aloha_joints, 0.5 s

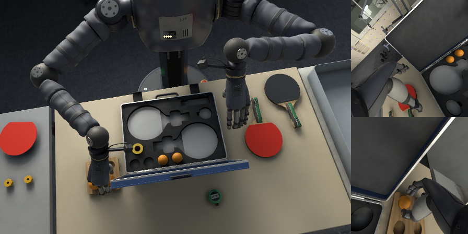R joints 68 56 -74 98 47 -69 60, 613 -312 50, 0 0 -100, 97 -23 0, 47, tips 15 16 124, 24 77 126, 6 77 126, -10 40 66, -22 39 59. L joints 96 47 -73 129 69 -98 78, 460 139 233, 0 0 -100, -100 0 0, 96, tips 15 12 123, 21 -106 124, 4 -106 125, -13 -107 122, -28 -104 102. Torso joints 621. Base. Camera 842 -66 1138, -39 2 -92, 11 99 -2
[1.670, 0.812, -1.281, 2.249, 1.208, -1.705, 1.359, 1.00, 0.015, 0.012, 0.123, 0.021, -0.106, 0.124, 0.004, -0.106, 0.125, -0.013, -0.107, 0.122, -0.028, -0.104, 0.102, 1.190, 0.974, -1.285, 1.706, 0.816, -1.202, 1.039, 0.49, 0.015, 0.016, 0.124, 0.024, 0.077, 0.126, 0.006, 0.077, 0.126, -0.010, 0.040, 0.066, -0.022, 0.039, 0.059, 0.621, 0.000, 0.000, 0.000]

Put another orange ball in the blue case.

[1.670, 0.812, -1.281, 2.249, 1.208, -1.705, 1.358, 1.00, 0.015, 0.012, 0.123, 0.021, -0.106, 0.124, 0.004, -0.106, 0.125, -0.013, -0.107, 0.122, -0.028, -0.104, 0.102, 1.161, 0.970, -1.291, 1.696, 0.790, -1.174, 1.052, 0.47, 0.015, 0.018, 0.124, 0.024, 0.075, 0.126, 0.006, 0.075, 0.126, -0.010, 0.040, 0.066, -0.021, 0.039, 0.059, 0.621, 0.000, 0.000, 0.000]
